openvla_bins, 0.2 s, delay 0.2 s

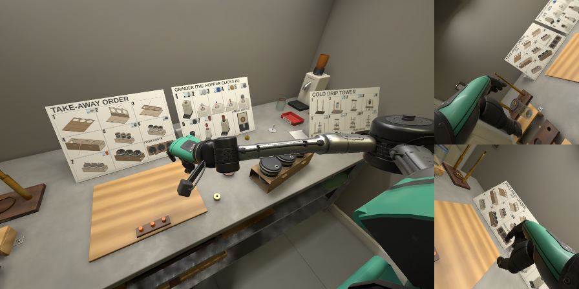R -113 61 526, -22 49 84, -77 -62 16, 25, tips 15 19 125, 16 74 126, 6 43 75, -10 40 66, -21 40 60. L -545 188 260, -27 41 87, 4 91 -42, 96, tips 15 10 124, 21 -104 125, 4 -104 125, -12 -105 122, -28 -102 104. Base. Head -26 36. Camera 575, 4 -77 -64

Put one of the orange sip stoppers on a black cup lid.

116 162 124 108 142 126 66 128 128 128 128 128 128 128 128 128 128 128 128 128 128 128 128 128 128 128 128 128 255 128 128 128 128 128 128 128 128 128 128 128 128 128 128 128 128 128 128 128 128
